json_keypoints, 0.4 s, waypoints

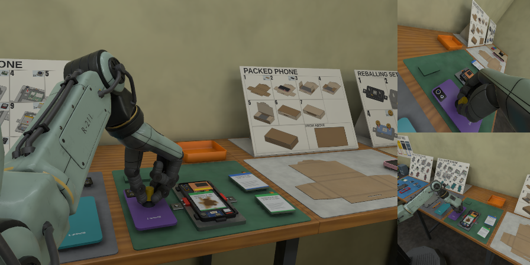R 493 123 36, -1 7 -100, 90 -43 -4, 6, tips 19 44 148, 31 70 150, 8 66 148, -14 52 67. Camera 1 -201 328, 88 40 -27, 42 -90 5
{"arm": {"points": [494.3, 114.3, 155.9, 481.5, 128.1, 36.7, 504.5, 117.1, 35.7], "thumb": [19.4, 43.5, 147.9], "index": [31.4, 70.3, 149.5], "middle": [7.9, 66.0, 148.1], "ring": [-14.2, 52.0, 66.8]}}

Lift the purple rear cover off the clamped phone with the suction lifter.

{"arm": {"points": [535.2, 95.6, 144.8, 492.7, 123.1, 35.6, 509.6, 114.9, 28.7], "thumb": [21.3, 68.0, 138.0], "index": [27.9, 54.8, 143.5], "middle": [7.9, 61.4, 147.1], "ring": [-14.2, 52.0, 67.7]}}
